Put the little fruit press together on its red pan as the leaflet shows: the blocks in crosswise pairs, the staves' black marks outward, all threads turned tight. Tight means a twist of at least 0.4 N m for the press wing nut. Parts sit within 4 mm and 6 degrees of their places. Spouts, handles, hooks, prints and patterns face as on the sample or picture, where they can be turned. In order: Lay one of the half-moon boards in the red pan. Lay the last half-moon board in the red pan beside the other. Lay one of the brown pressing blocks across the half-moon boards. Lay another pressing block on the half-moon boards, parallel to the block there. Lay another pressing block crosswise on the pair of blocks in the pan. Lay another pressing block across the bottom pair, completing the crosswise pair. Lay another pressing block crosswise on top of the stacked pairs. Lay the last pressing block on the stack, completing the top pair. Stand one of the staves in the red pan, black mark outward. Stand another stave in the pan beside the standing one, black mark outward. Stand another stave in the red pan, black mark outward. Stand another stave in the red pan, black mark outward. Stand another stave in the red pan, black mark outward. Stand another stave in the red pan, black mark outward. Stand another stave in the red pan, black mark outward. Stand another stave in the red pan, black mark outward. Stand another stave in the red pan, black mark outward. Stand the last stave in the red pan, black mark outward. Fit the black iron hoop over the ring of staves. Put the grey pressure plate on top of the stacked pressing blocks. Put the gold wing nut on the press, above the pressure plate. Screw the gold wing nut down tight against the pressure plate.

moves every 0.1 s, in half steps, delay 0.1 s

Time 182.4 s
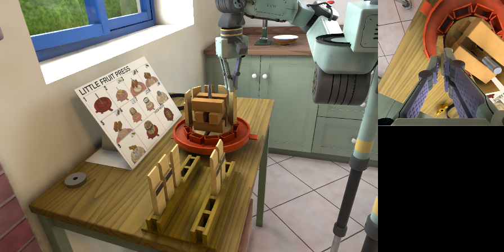C527 R529571457501600500403501474007e608532495

R500506500500500500508
R500502500
hold
hold
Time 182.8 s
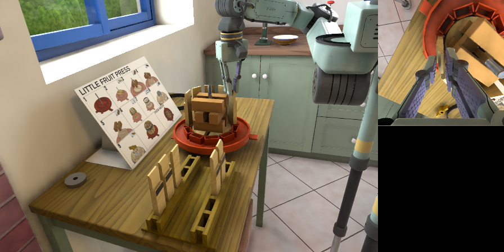C527 R529573457501600500403501474016e608532495

hold
R500480500
R499458496
R489444474500508500500
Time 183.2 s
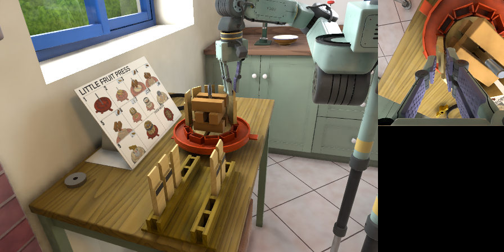C527 R529570457501600500403501474016e608530495

R478442448502516500508e463432483
R468452424502522500500e443426479
R462466409500524500500e421450489
R463480402498526500500e411462490
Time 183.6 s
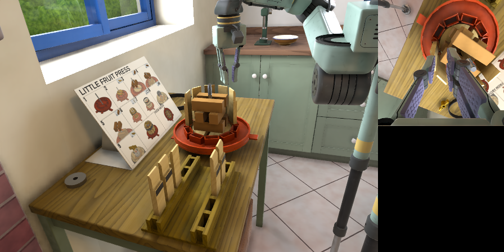C527 R525559445501600501401501486024e596518491

R464488400498526500500e401478490
R467496397499526502500e386498492
R471506394499526502500e377510488
R474516397498526500500e381506479
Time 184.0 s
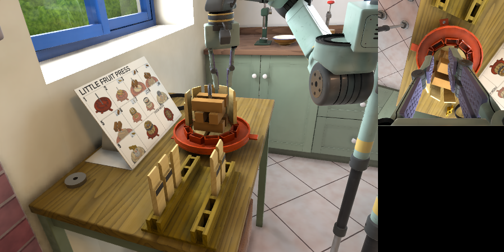C527 R517557424500600501400500505024e573515489

R478524398498526500500e382514472
R483532399498526500500e386516465
R485540403498526500500e393520459
R488542414499524502500e409518457
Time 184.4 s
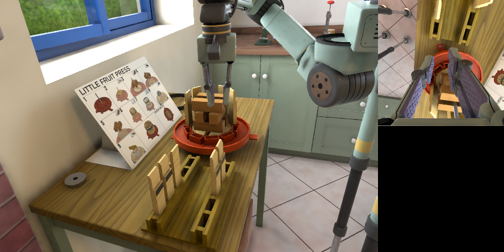C527 R513562403501600500403501523024e549517481

R494542427499520502500e420526463
R496536452498514500500e446522475
R497528474498508500500
R498516490
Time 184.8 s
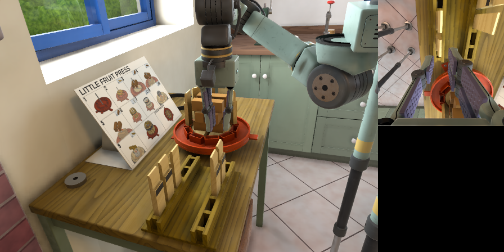C527 R512570390500600500406500535024e537520475

hold
R500500500500500500500
hold
R500502502
R500512502
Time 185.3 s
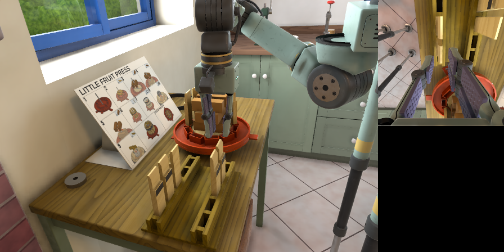C527 R512572389500600500407500536024e537521475

R502526500
R502536500
R500538500
R500534500
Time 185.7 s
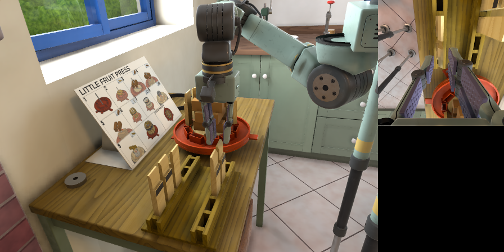C527 R512578389500600500407500536024e536523476

R500524500500500500477
R500514500
R500508500
hold
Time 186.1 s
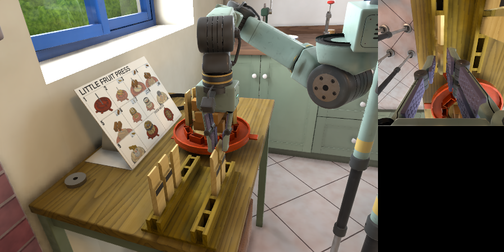C527 R512582389500600500407500536010e535524476

hold
hold
hold
hold
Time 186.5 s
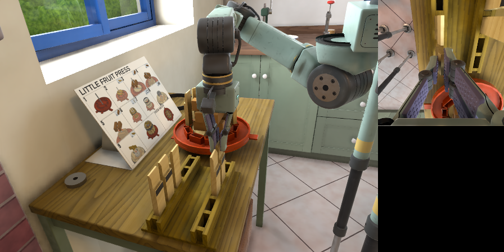C527 R512582389500600500407500536008e535524476

R500480500
R500454502
R501426506
R506412515
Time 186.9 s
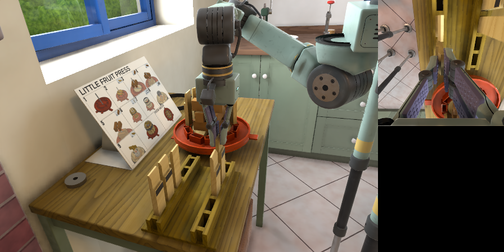C527 R512574389500600500407500536007e537521476

R515430550
R526460584
R531484606
R533492611
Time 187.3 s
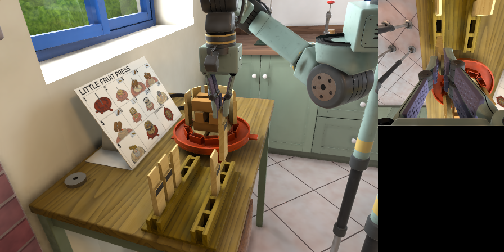C527 R516563404499600499407500536007e550524485

R533498611e613528556
R535498611e635508544
R534496607e647488526
R533498605e642492515
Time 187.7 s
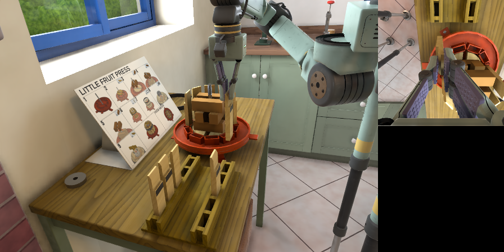C527 R523563426500600499407500536007e577527495

R529504598e627494503
R526510584e601504499
R517514558e573498494
R510518532e549488490
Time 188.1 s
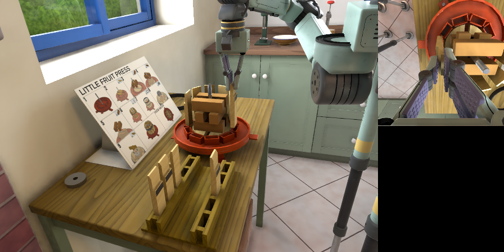C527 R528564443500600499407500536007e599528495

R503514514e527486491
hold
hold
hold
R500508500
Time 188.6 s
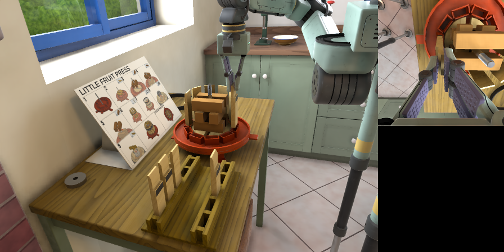C527 R529566445500600500407500536007e602526494

R500516502500500502500
R500518502
R500518500
R500522500
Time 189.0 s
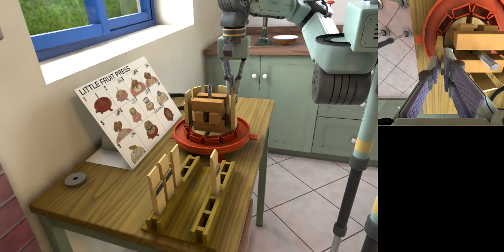C527 R529569445499600500407499536007e603528495

R500526500
R500522500
R500514500500500500510
R500508500500500500508
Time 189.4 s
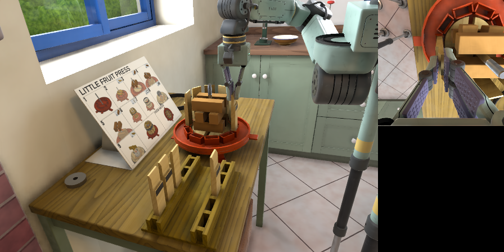C527 R529574445499600500407499536009e603530495

hold
R500500500
hold
hold
